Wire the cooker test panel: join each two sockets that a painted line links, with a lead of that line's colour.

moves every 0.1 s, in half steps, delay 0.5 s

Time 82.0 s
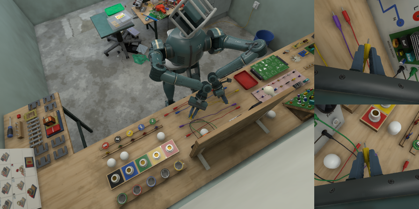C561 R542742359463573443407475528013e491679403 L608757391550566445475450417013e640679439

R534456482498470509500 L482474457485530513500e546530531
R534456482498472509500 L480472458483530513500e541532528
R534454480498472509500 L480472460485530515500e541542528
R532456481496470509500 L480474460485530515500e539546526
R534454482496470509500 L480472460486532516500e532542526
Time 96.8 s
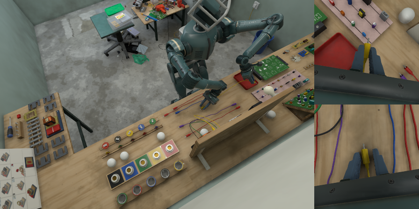C561 R570781396448577463442500582027e538696398 L663754431557577470454500411013e680677493

hold
hold
hold
hold
R500480494502496499500 L493496491498502501500
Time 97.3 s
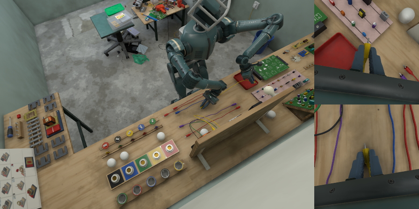C561 R570781396447576463442500582013e539696398 L663754431557576470454500411013e680677493

R501454487504492501500 L484494482495506504500
R500436477505482505500 L469486465488508508500
R501434468506472507500 L455482450482512511500
R502434462509468508500 L446478442479514512500
R501434460509466510500 L443476439477516513500
R501434460507464510500 L441476438479516514500
R503436460505464511500e472458512 L441476438480516516500e488500479
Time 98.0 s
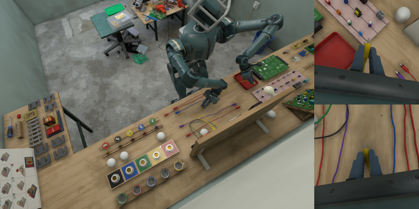C561 R570773393449577461437497577012e535691399 L659752427554576465451494413013e680677492

R503436458506466513500 L441476440480514516500
R503436460506466513500 L441476440480514516500
R501438460505466511500 L443478439480516516500
R503436460503466512500 L441476440480516518500
R503436460502466514500 L442474442482516518500
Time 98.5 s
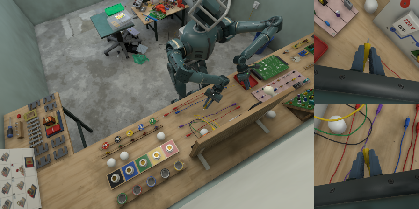C561 R570757384456576452418487555012e528682400 L646746413540574446443474422013e677678487

R504436462502466514500 L444474441482516518500e488510479
R504436462501464512500 L442474442483514519500
R503436460501464512500 L440472442483514519500
R503436460499466513500 L442474442483516519500
R505436459498466513500 L442474442483516521500
